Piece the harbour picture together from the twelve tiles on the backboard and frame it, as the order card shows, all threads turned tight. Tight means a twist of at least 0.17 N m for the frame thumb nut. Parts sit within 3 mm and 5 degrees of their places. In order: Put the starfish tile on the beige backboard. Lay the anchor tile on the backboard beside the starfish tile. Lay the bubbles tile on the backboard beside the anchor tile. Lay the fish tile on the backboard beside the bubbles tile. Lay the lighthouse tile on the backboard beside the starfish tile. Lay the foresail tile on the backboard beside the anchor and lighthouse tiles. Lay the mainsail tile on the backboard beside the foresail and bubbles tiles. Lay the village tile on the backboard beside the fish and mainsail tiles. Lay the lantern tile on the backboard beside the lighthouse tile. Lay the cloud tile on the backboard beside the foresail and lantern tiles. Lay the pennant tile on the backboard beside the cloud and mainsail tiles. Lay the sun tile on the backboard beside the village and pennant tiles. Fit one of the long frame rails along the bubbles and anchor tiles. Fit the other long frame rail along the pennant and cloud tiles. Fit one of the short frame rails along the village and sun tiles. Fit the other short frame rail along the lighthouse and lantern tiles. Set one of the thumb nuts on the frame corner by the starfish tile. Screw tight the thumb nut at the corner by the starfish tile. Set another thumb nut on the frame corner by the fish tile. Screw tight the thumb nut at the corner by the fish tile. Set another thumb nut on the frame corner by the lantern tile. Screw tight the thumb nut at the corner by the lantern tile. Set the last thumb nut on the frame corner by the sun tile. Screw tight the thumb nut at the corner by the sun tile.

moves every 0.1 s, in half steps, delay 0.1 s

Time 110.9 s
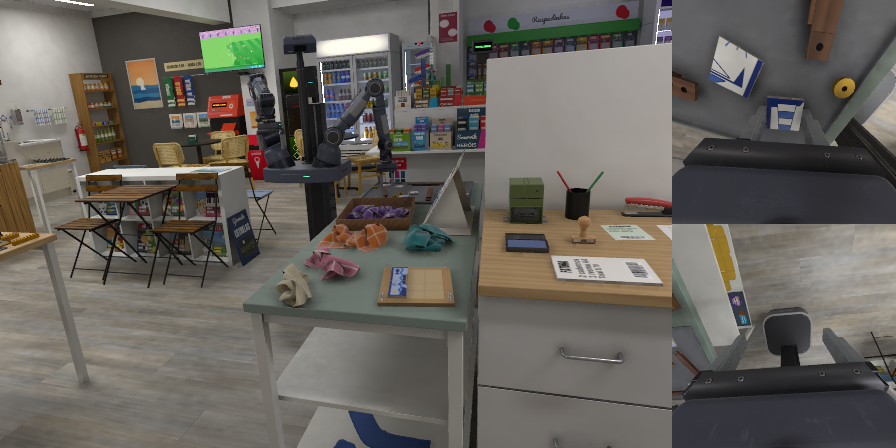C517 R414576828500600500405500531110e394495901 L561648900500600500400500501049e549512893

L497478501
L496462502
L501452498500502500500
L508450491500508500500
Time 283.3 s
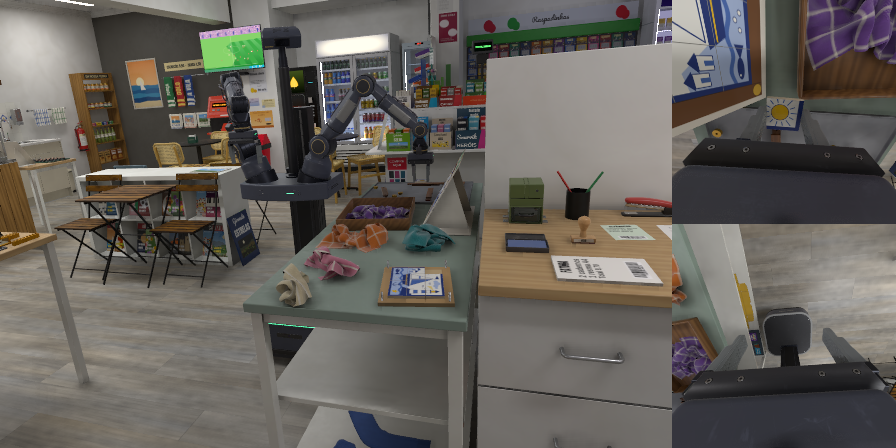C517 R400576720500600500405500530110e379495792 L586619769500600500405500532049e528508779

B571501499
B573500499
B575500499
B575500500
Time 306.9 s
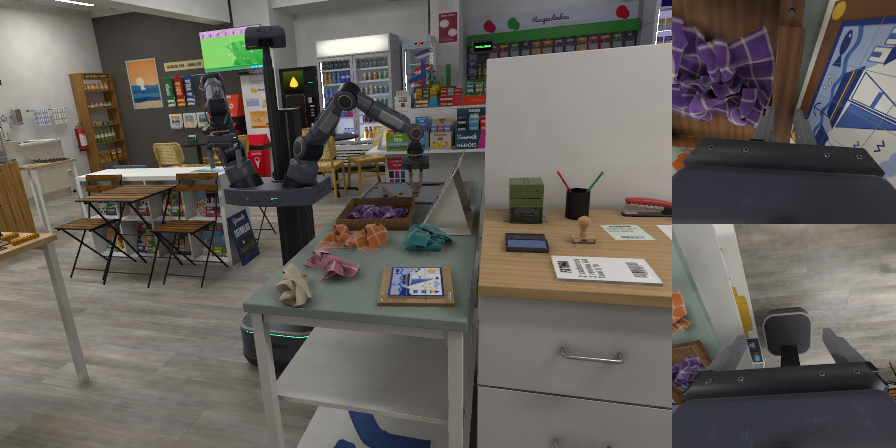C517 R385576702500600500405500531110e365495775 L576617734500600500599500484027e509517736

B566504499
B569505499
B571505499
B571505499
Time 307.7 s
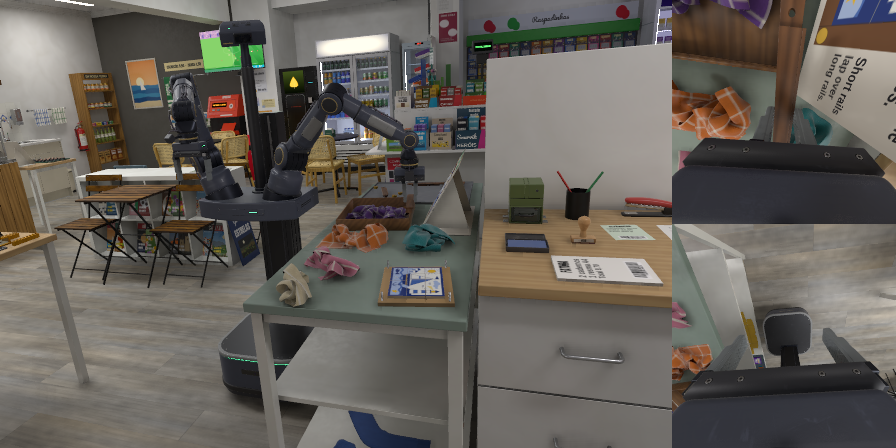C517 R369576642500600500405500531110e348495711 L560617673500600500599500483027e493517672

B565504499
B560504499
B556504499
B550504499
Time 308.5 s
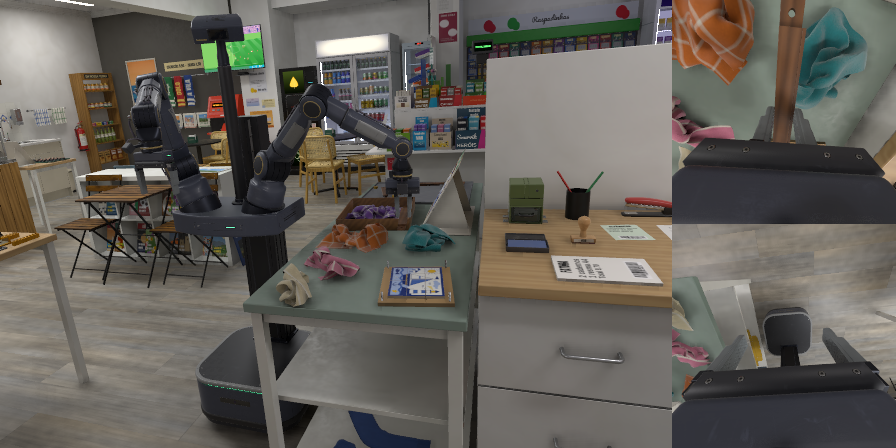C517 R357576599500600500405500532110e337495671 L548617629500600500598500482027e482517631

B513501500
hold
hold
hold
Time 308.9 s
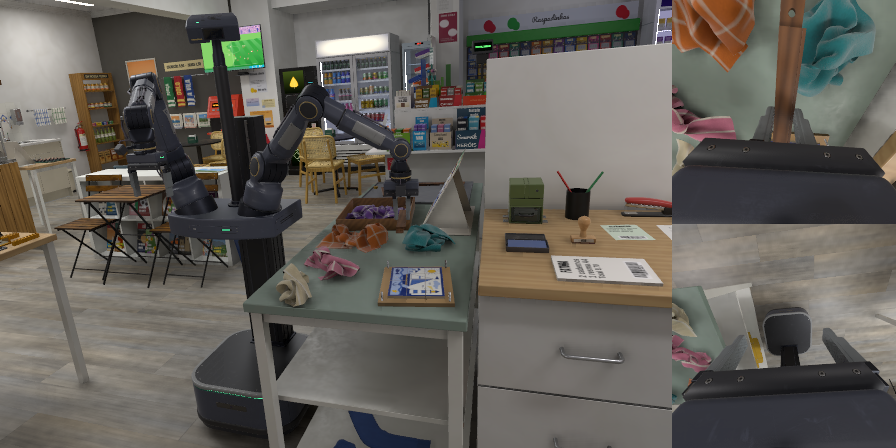C517 R356576595500600500405500532110e336495668 L547617624500600500598500482027e481517627

hold
hold
hold
hold
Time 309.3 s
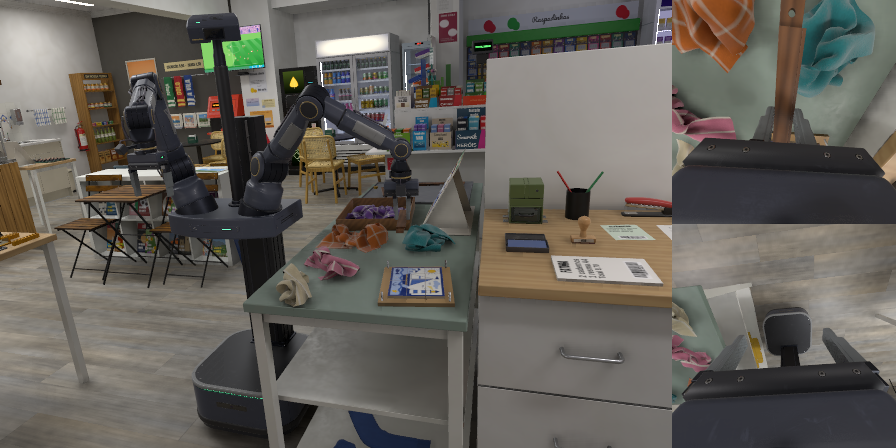C517 R356576595500600500405500532110e337495668 L547617625500600500598500482027e481517627

L499498502
L498498496
L496498485
L489498459
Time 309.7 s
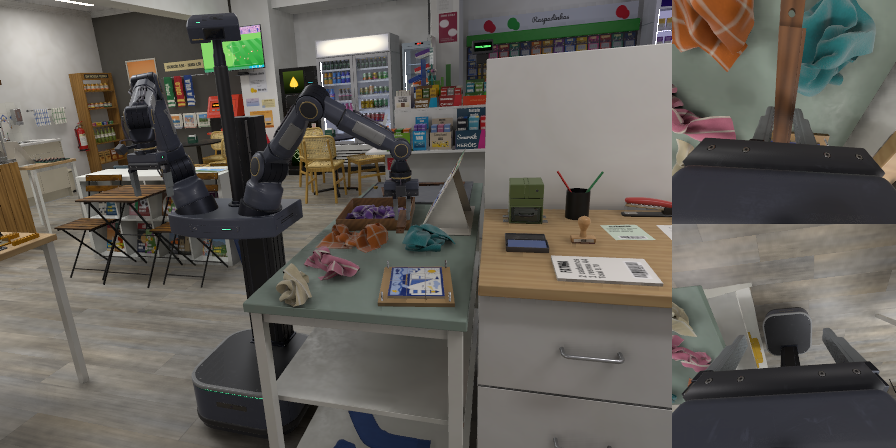C517 R356576595500600500405500532110e337495668 L547617623500600500598500482027e480517627

L485498432
L480502404
L477508388
L477516381
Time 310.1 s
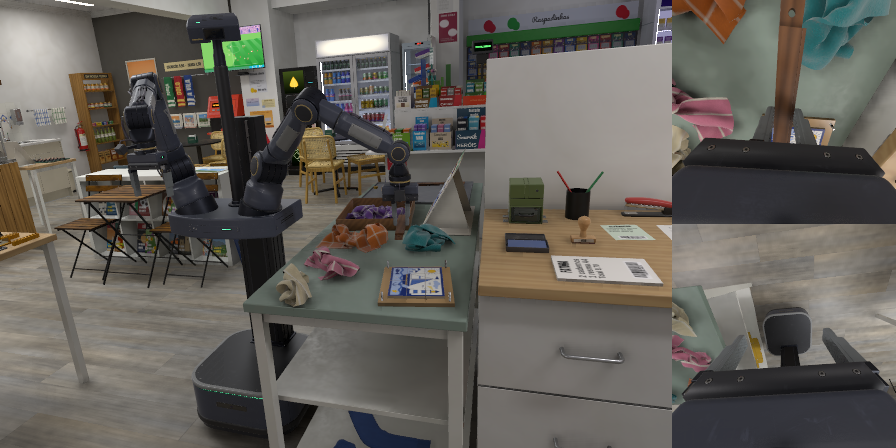C517 R356576595500600500405500532110e337495668 L544618607500600500598500482027e478519622

L475522377
L475528379498498499500
L476532382
L475540379
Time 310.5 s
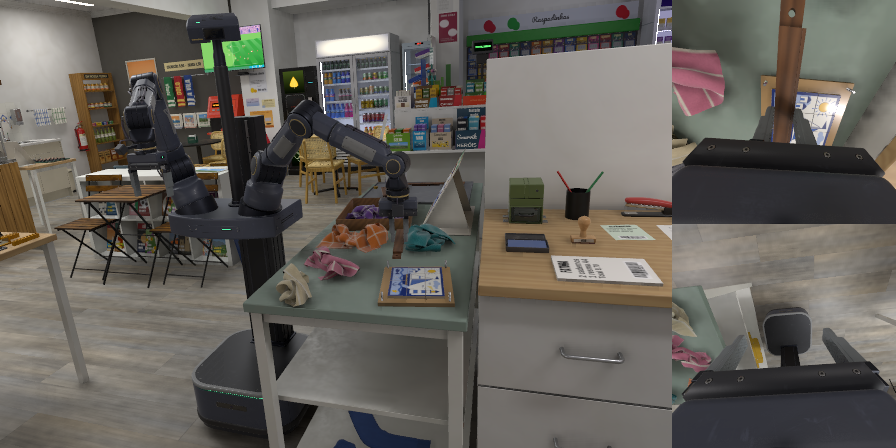C517 R356576595500600500405500532110e337495668 L539624578500600500599500483027e475532609

L476544382
L478544396
L484538417
L490526447
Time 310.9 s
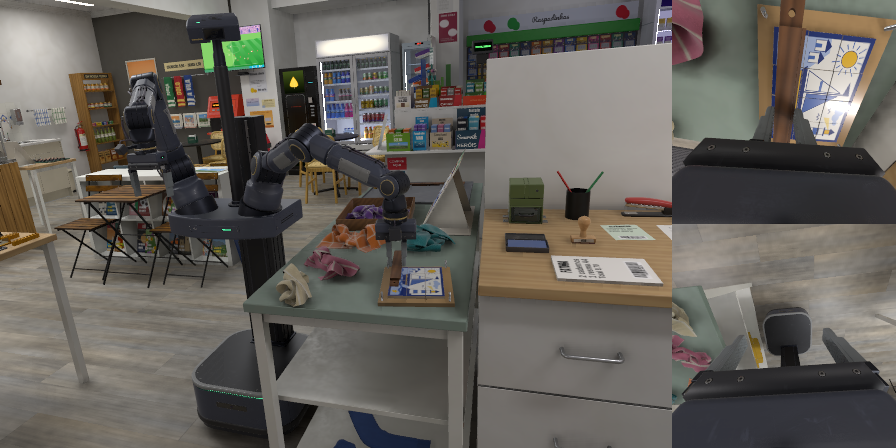C517 R356576595500600500405500532110e337495668 L534634555500600501599500483027e476549601

L495512475
L497500493
hold
hold
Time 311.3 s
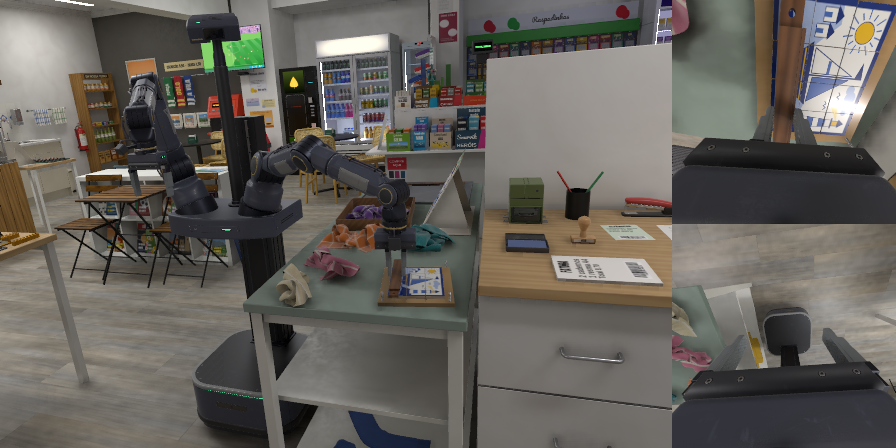C517 R356576595500600500405500532110e336495668 L533636552500600500599500483027e476553601

hold
hold
hold
L499496504
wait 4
L501498503
hold
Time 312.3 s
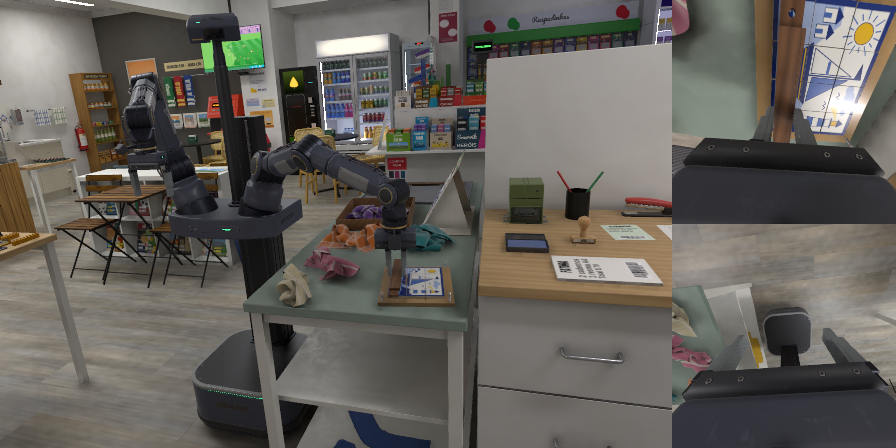C517 R356576595500600500405500532110e337495668 L534635552500600500599500483027e476553601

hold
hold
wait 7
L493496510
L488496518
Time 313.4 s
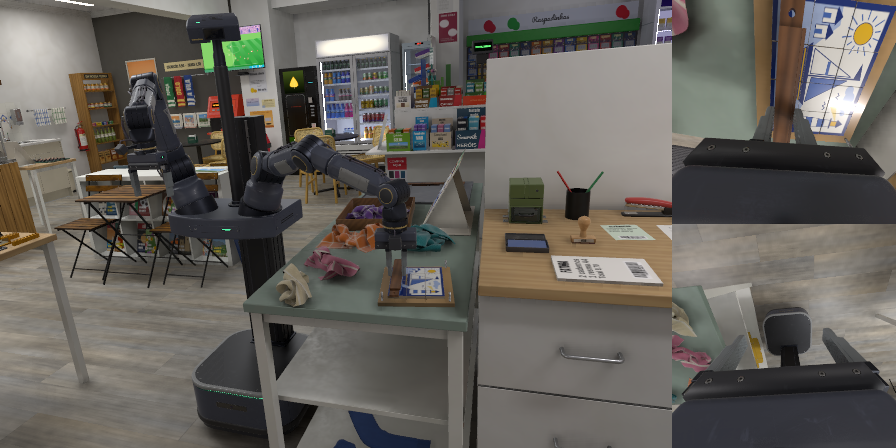C517 R356576595500600500405500532110e337495668 L533636552500600500599500483027e476552601

L477496535
L466496550
L466498550
L476500539
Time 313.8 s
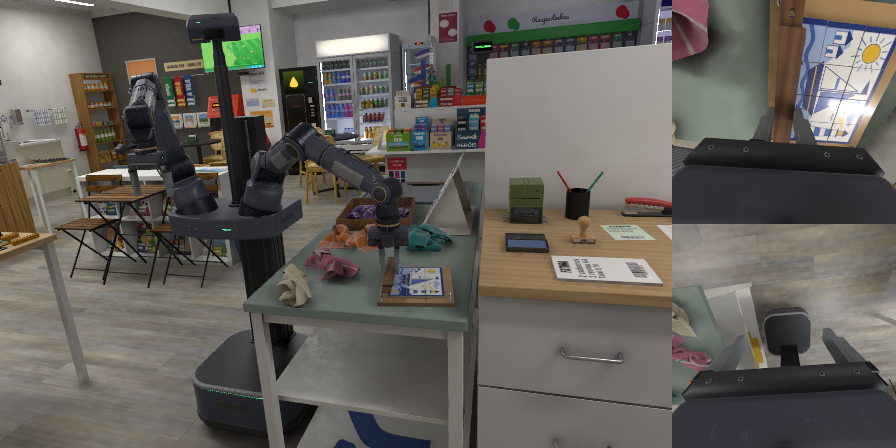C517 R356576595500600500405500532110e337495668 L528635560500600499599500483027e471541602

L487506523
L494508508
L498512503
L499514502
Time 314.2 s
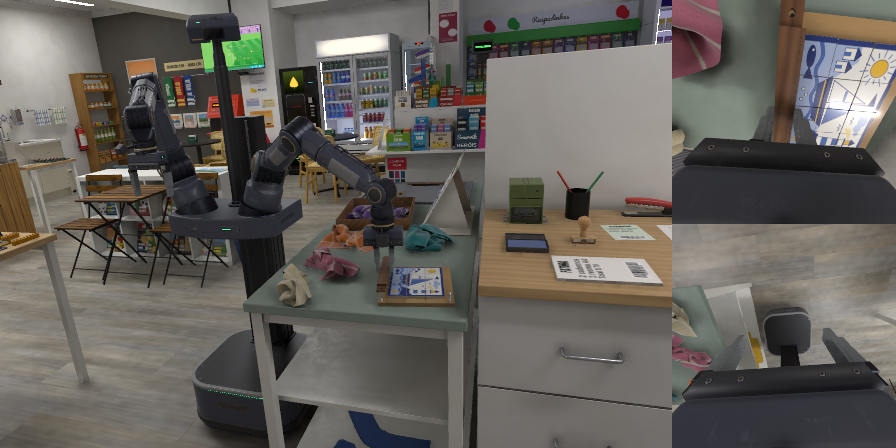C517 R356576595500600500405500532110e337495668 L526638563500600500599500483027e470540602

L497514501
L496514502
L496514502
L495516504
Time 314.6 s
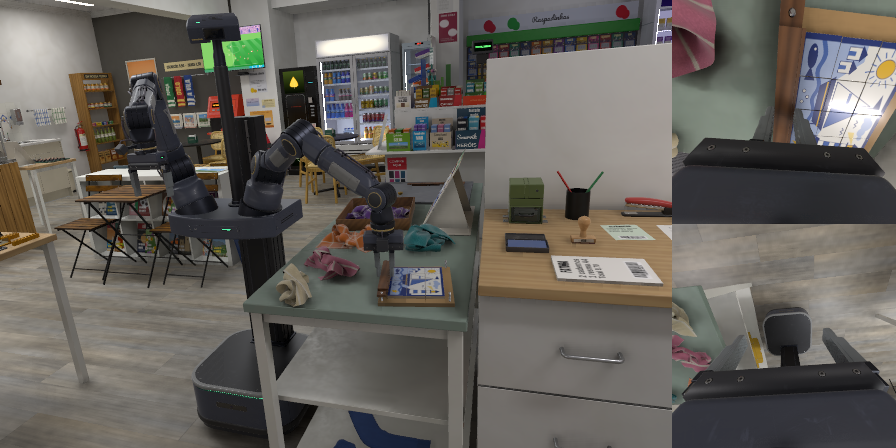C517 R356576595500600500405500532110e337495668 L526641563500600500599500483027e470542601

L496514502
L496510502
L496506502
hold
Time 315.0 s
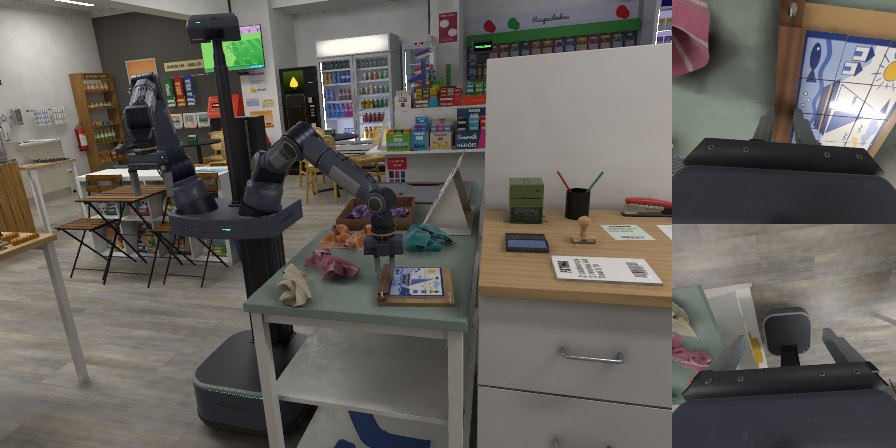C517 R356576595500600500405500532110e337495668 L526644563501600500599499483027e471543601

hold
hold
L496498502502500501513
hold
hold
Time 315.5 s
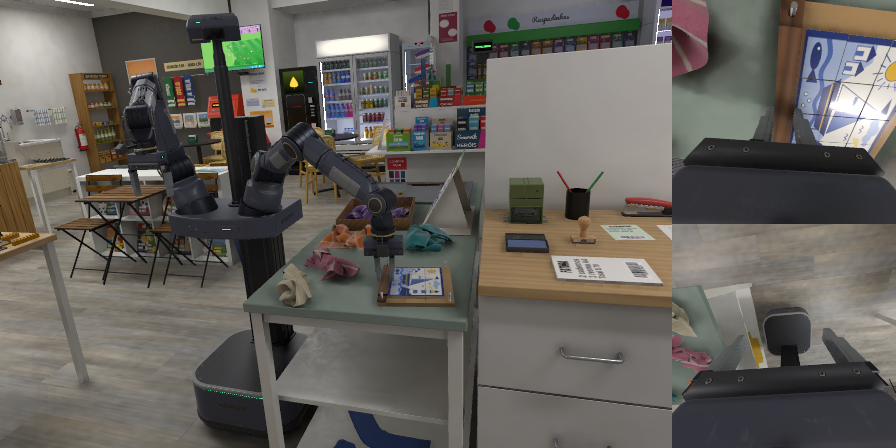C517 R356576595500600500405500532110e337495668 L526644563500600500599500483027e471544600

L498498503
hold
hold
hold
L498492503
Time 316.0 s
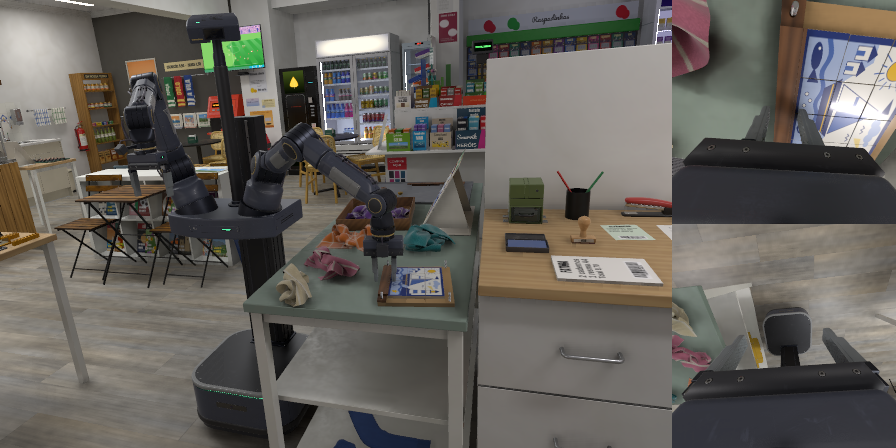C517 R356576595500600500405500532110e337495668 L526644563500600500599500483040e471544600

L498484503
L499474502
L500470507
L500466514
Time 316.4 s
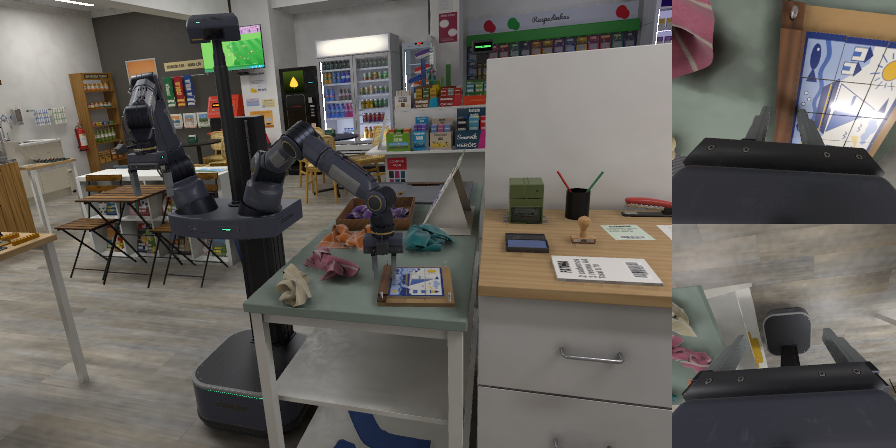C517 R356576595500600500405500532110e337495668 L526642563500600501599500483040e470542601

L504460534499504502500
L509454559499510502500
L512450585500512500500
L514446604500514500500
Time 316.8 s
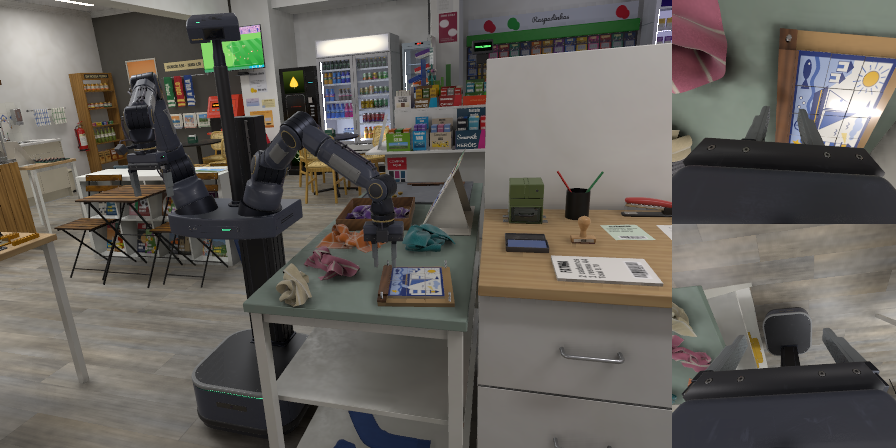C517 R356576595500600500405500532110e337495668 L527634570499600500598501480040e470534605

L516448612500516500500
L517452618500518500500e504440555
L513462605500516500500
L512470590500514500500
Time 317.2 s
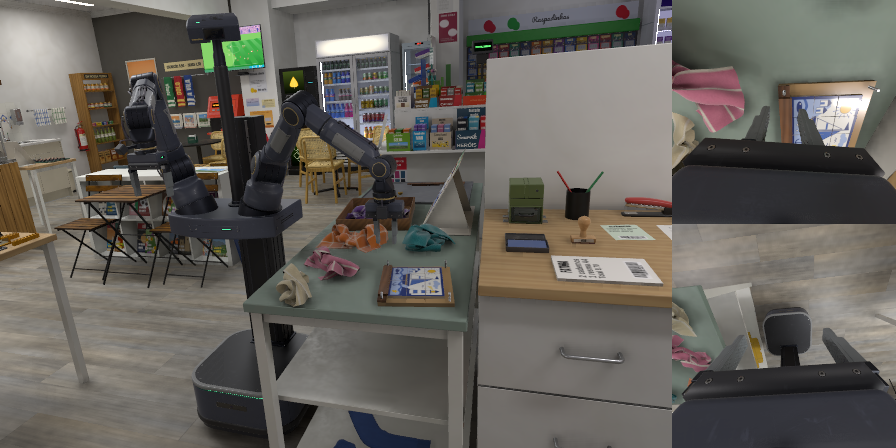C517 R356576595500600500405500532110e337495668 L531623595500600500595500467040e471517619

L509480566500510500500
L505488539
L502494518503502499500
hold
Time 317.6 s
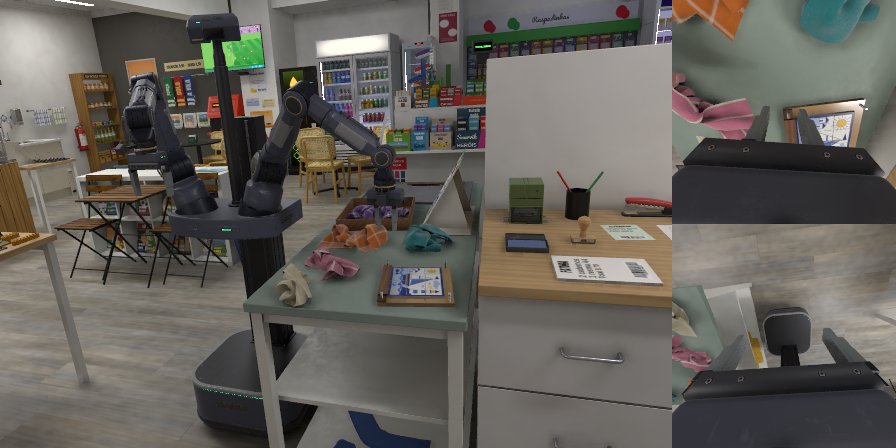C517 R356576595500600500405500532110e337495668 L533619607500600499592500462040e472513624

L499498502500500500500
hold
hold
B499500500
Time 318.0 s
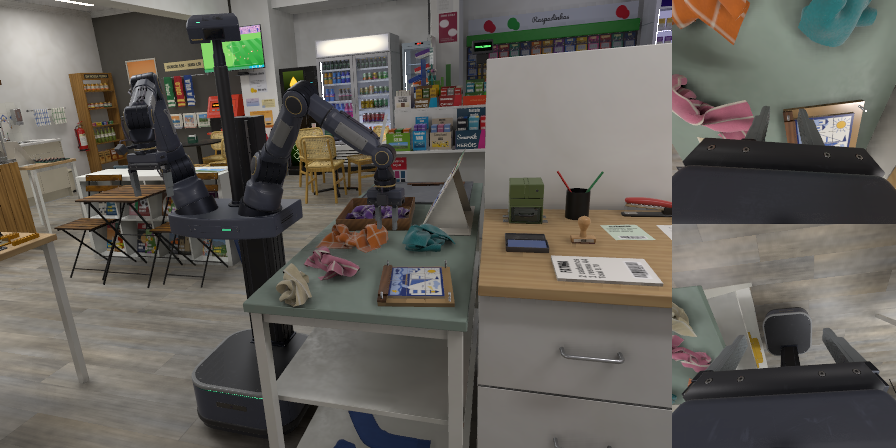C517 R356576595500600500405500532110e337495668 L533619607500600500592500461040e472514624

B495500500
B489500500
B483500500
B477500500
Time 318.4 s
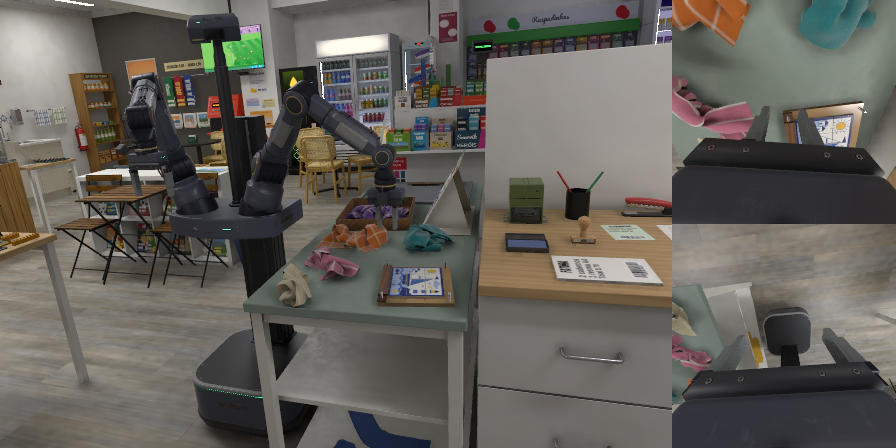C517 R357576598500600500405500532110e338495672 L534619610500600500592500462040e473514628

B472500500
B466500500
B462500500
B457500500
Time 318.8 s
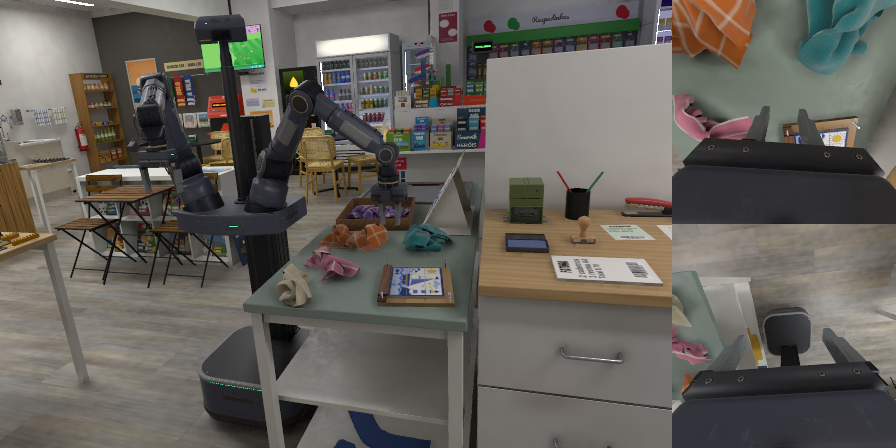C517 R361576610500600500405500532110e342495685 L538619622500600500592500462040e478513641

B452500501
B446500501
B443500501
B440500500
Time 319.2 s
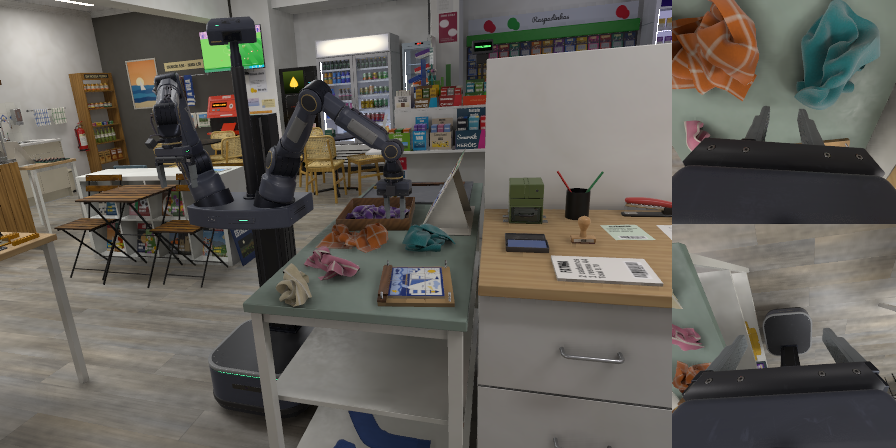C517 R368576630500600500405500532110e349495706 L545619642500600500592500462040e485513662

B435501500
B432501500
B431500501
B428500501
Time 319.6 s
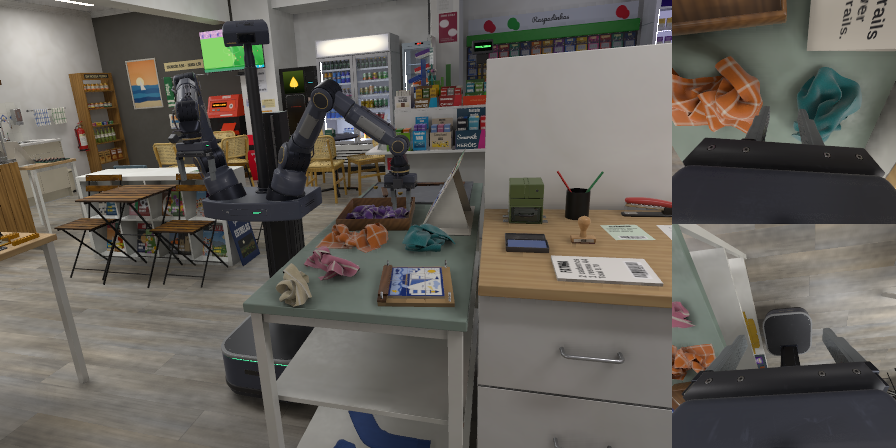C517 R377576656500600500405500532110e359495733 L554619668500600500592500462040e494514689

B427500501
B425500500
B424500500
B424500500
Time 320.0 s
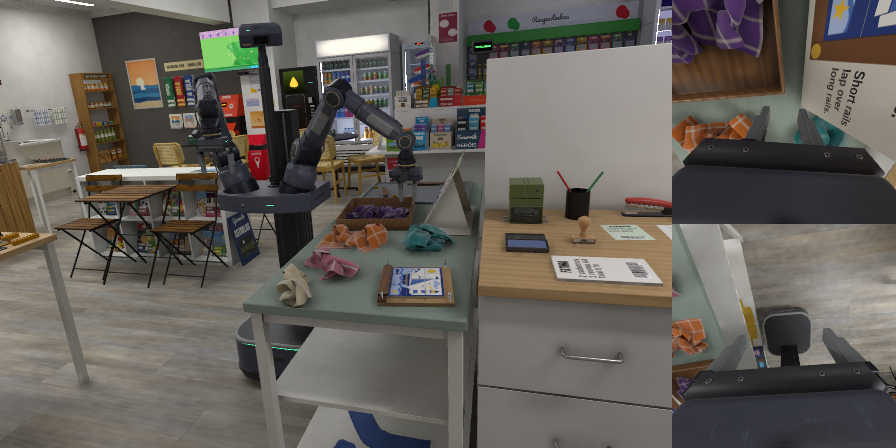C517 R386576682500600500405500532110e366495755 L563619694500600500592500462040e502514711

B425500501
B425500501
B425500501
B426500500
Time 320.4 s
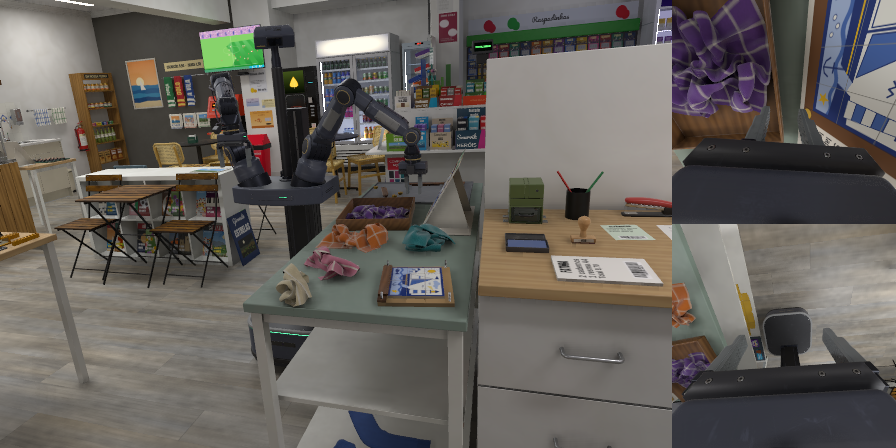C517 R396576712500600500405500531110e376495785 L573619725500600500593500462040e512514741

B429500500
B432500501
B434500501
B437501500
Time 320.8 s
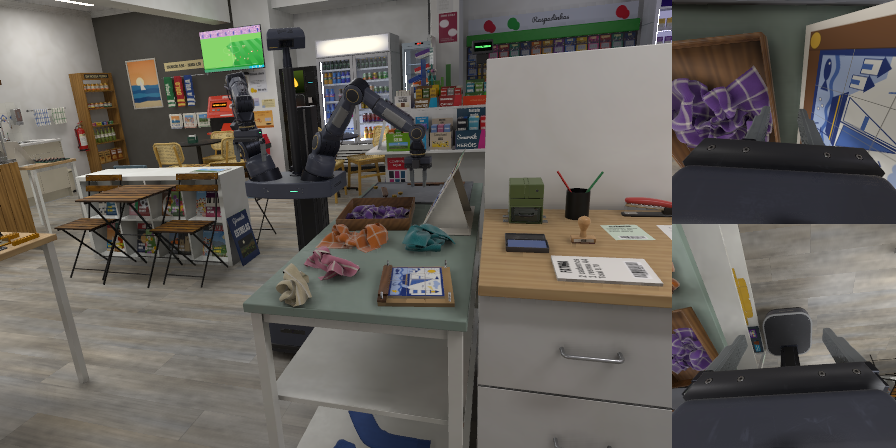C517 R406576741500600500405500531110e386495814 L583619754500600500593500462040e522514771

B440501500
B445500501
B447500501
B453500500
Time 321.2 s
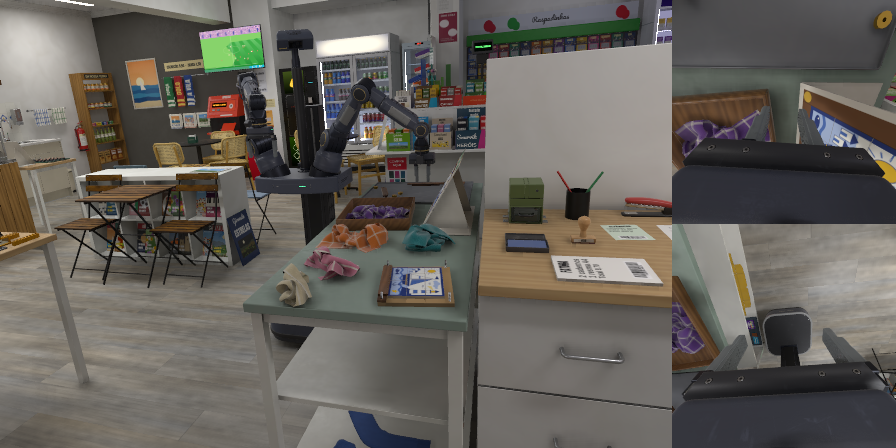C517 R415576768500600500405500531110e396495843 L592619781500600500593500462040e532514800

B458500500
B463500500
B467500500
B473500500
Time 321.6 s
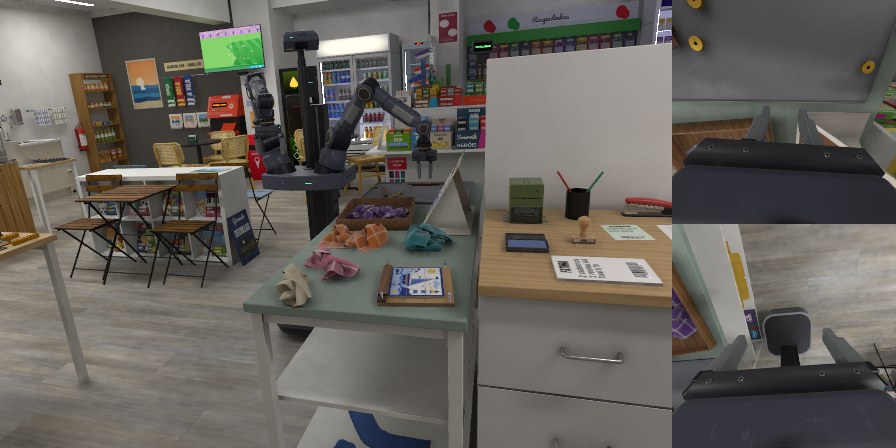C517 R420576783500600500405500531110e400495855 L597619796500600500593500462040e536514812

B480500500
B485500500
B491500500
hold
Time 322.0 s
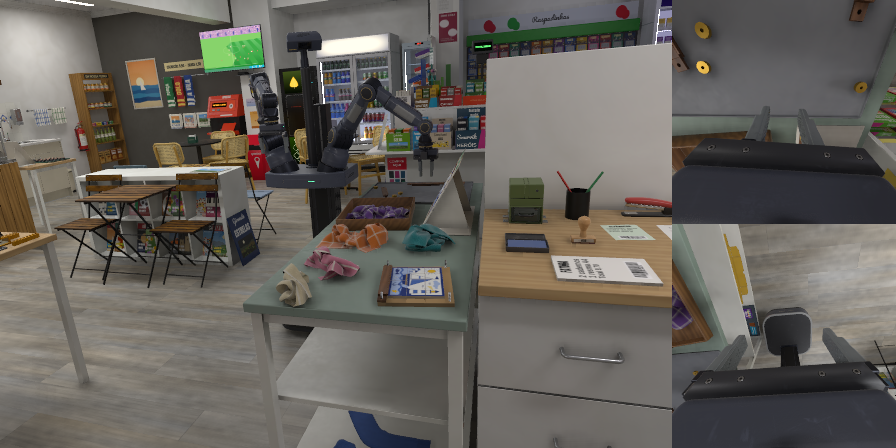C517 R423576792500600500405500531110e403495864 L600619805500600500593500462040e538514821

hold
L499498502
L503498507
L513498513
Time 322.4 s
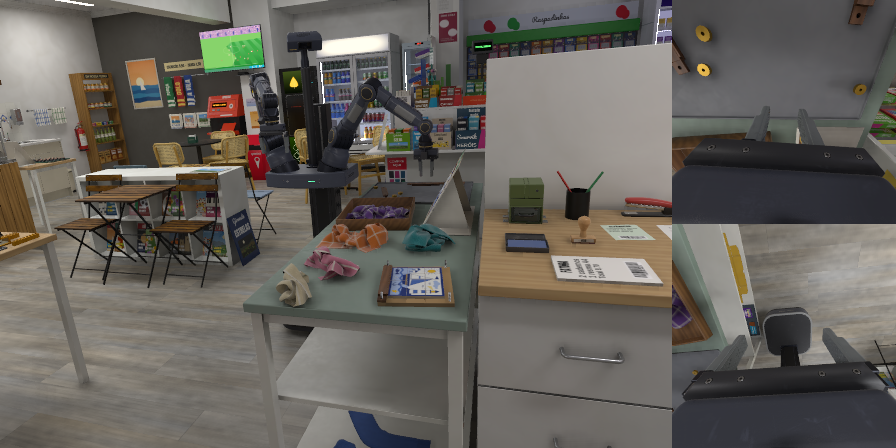C517 R423576792500600500405500531110e403495865 L600619806500600500593500462040e539514822

L533500527
L552504540
L573512556
L587520568
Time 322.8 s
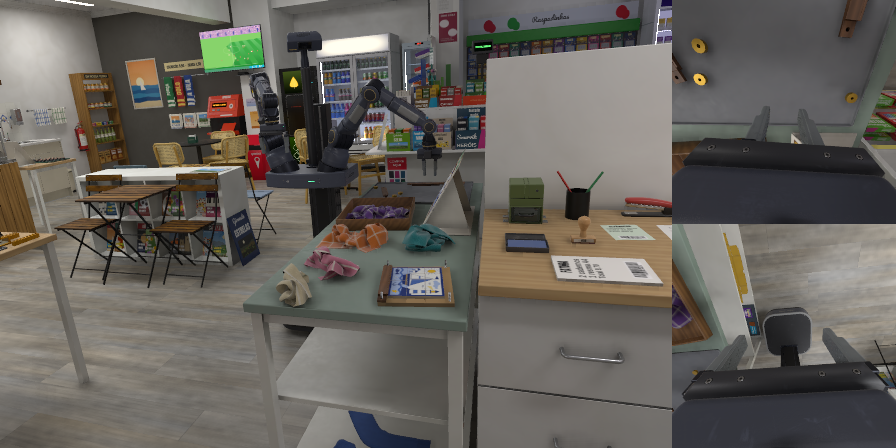C517 R423576792500600500405500531110e403495865 L606619811500600500593500463040e543516823

L595528574
L597534575
L595544574
L592550572
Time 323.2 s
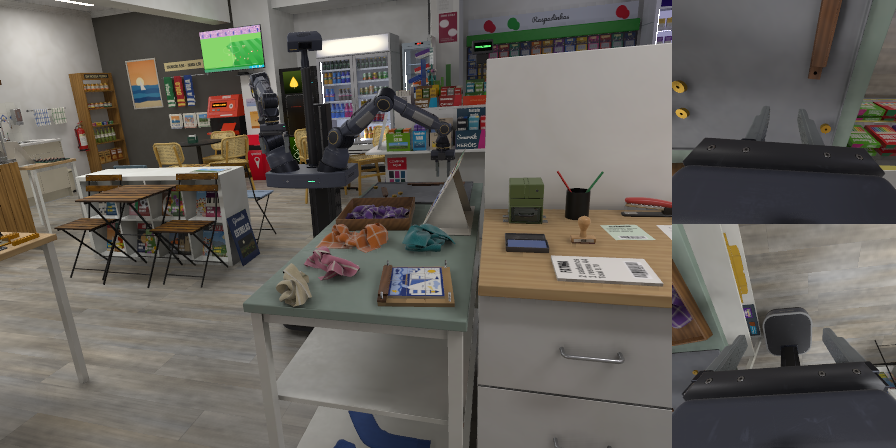C517 R423576792500600500405500531110e403495865 L626625825499600500593501462040e558528826

L580550564
L565542551
L543528534
L519514518
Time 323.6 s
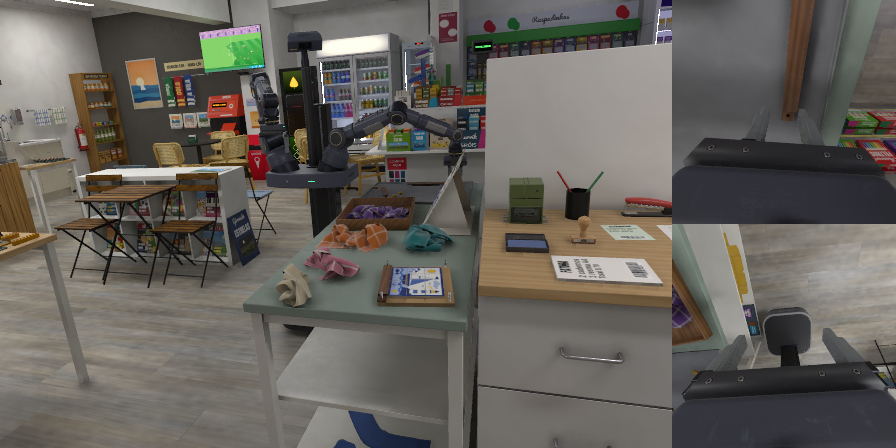C517 R423576792500600500405500531110e403495865 L644637839499600500593501463040e573548835

L506504506
hold
hold
hold
hold
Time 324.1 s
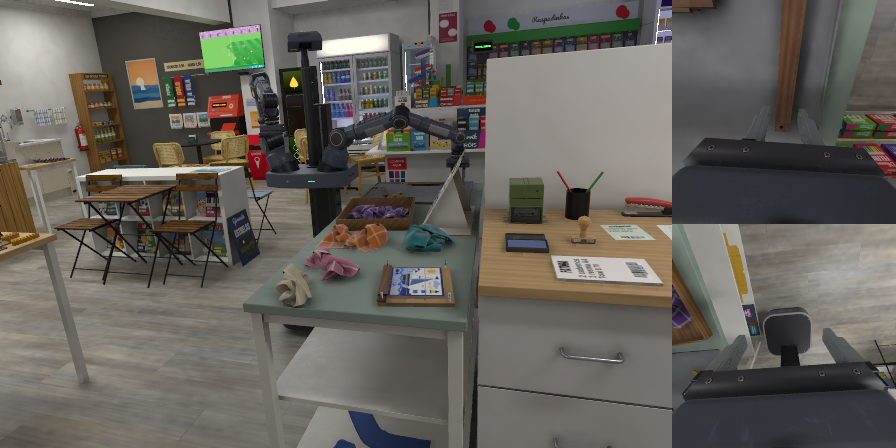C517 R423576792500600500405500531110e403495865 L646638840500600500593500463040e574549836

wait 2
L502498508
L505498518
L513498538
L521498555
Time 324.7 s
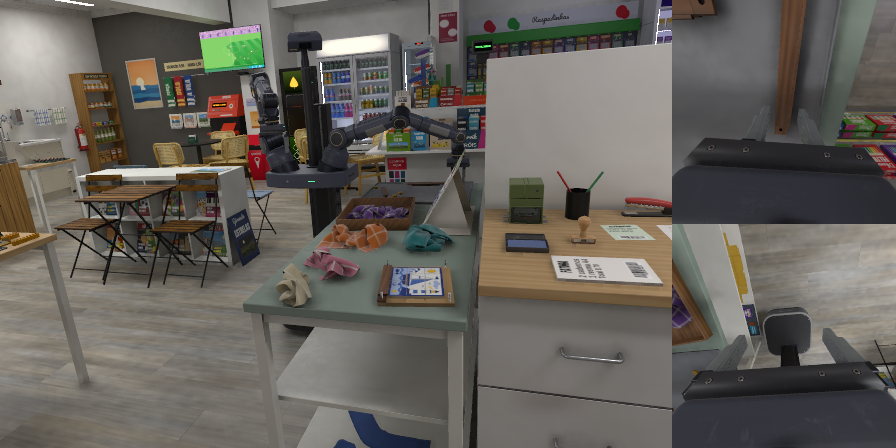C517 R423576792500600500405500531110e403495865 L647638842500600500593500463040e574549836

L522504563
L519512554
L513520535
L505526518
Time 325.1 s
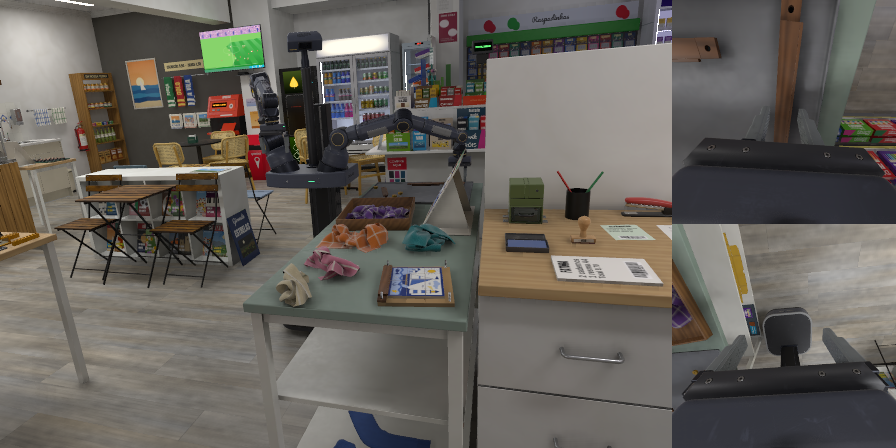C517 R423576792500600500405500531110e403495865 L652640854500600500593500463040e578553844

L501526506
L498522503
L499514502
L499506502
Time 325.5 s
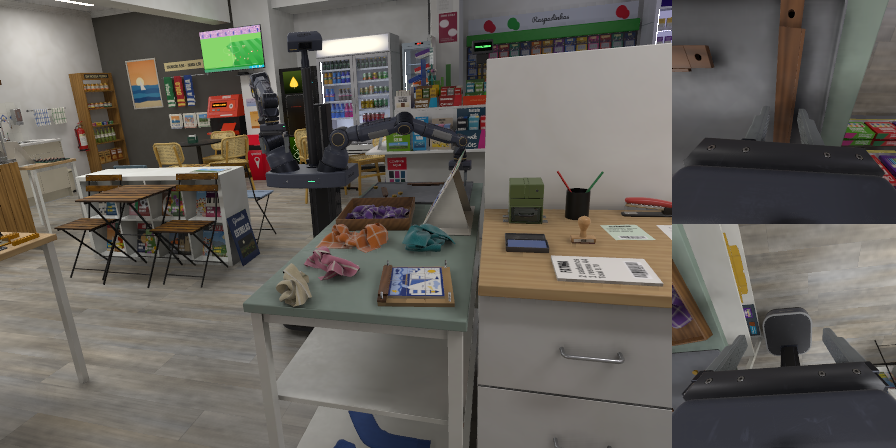C517 R423576792500600500405500531110e403495865 L652646855500600500593500462040e580558845

L499502502
hold
hold
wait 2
L499498502500500500479
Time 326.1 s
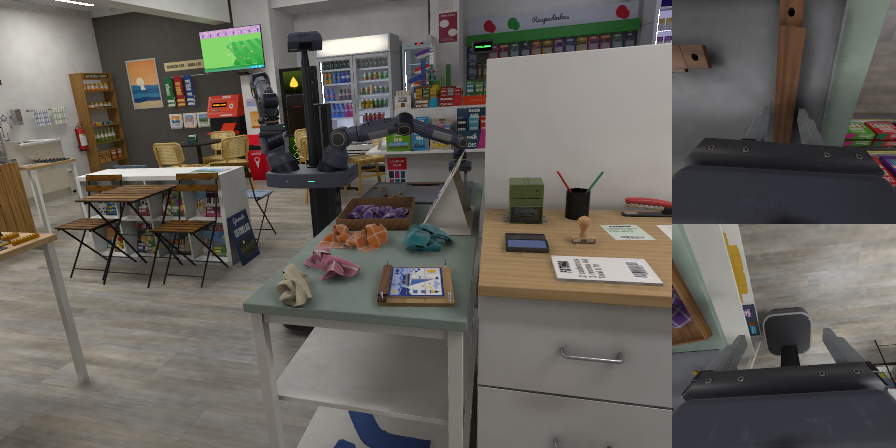C517 R423576792500600500405500531110e403495865 L652646855500600500593500462040e580558845

hold
hold
hold
hold
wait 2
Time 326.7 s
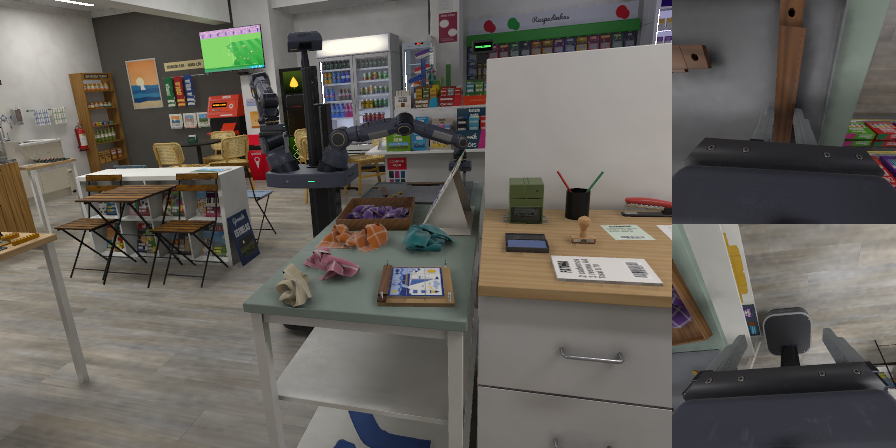C517 R423576792500600500405500531110e403495865 L652646855500600500593500463027e580559845

L499492502
L499486502
L499470502
L496456502
L494450501500504500500
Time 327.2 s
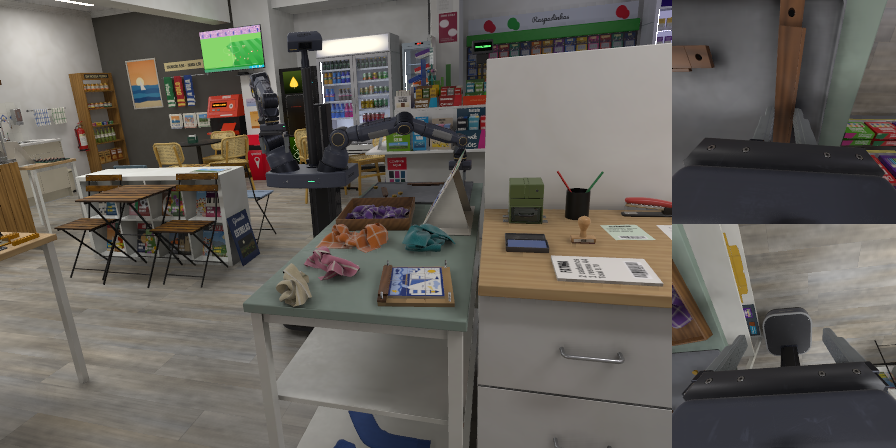C517 R423576792500600500405500531110e403495865 L652644855500600500593500463027e580557845

L490454500500512500500
L482462498500530500500
L473464494500550500500
L462464491500568500500
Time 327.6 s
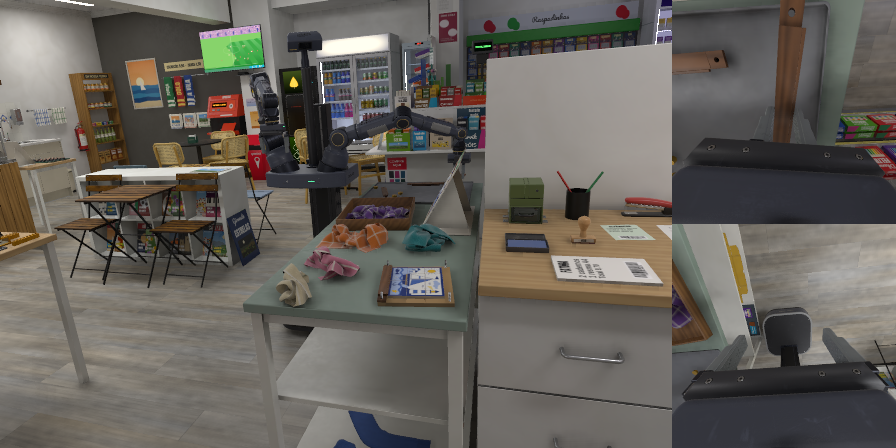C517 R423576792500600500405500531110e403495865 L650634855500600500588500453027e577549844

L458460491500578500500
L455462489499582502500
L453462490500586500500
L453464490500586500500
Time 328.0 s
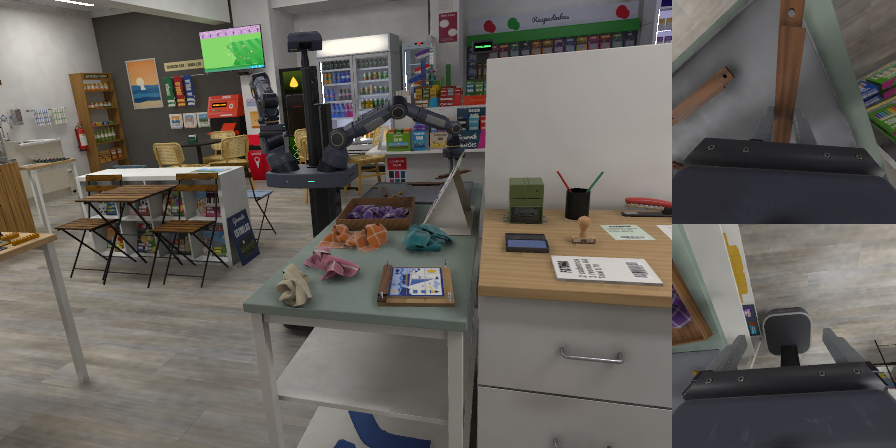C517 R423576792500600500405500531110e403495865 L642627852500600500552500414027e571536842

L453464490500586500500
L453466490500584500500
L453468490500584500500
L453470490499584502500
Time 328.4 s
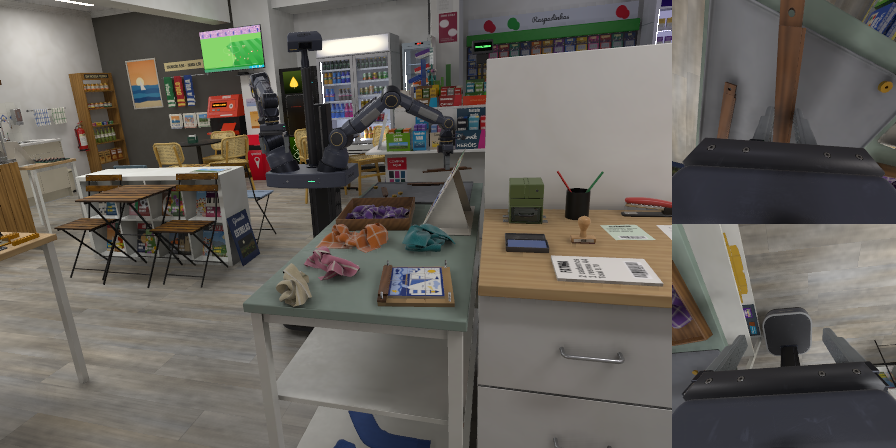C517 R423576792500600500405500531110e403495865 L633620850501600500492500400027e564523843

L458472491499580502500
L464476493500570500500
L470482494500556500500
L481488497500536500500
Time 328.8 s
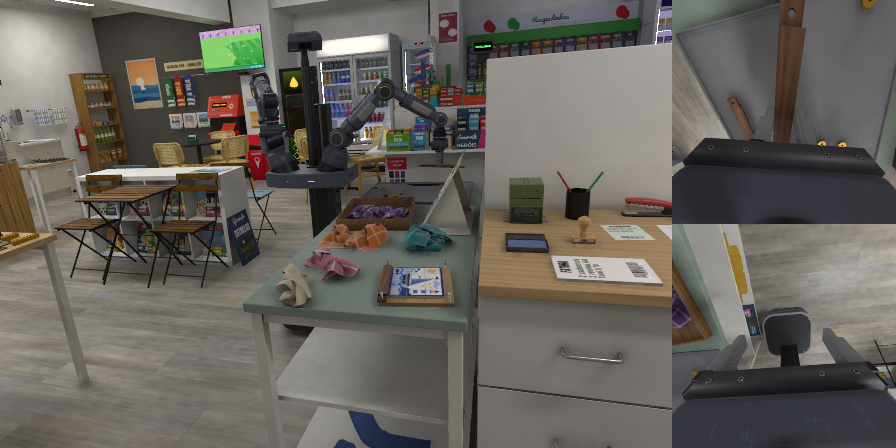C517 R423576792500600500405500531110e403495865 L623614847500600500435500424027e556513847

L488494499500518500500
L494496501500506500500
hold
L499498502500500500500
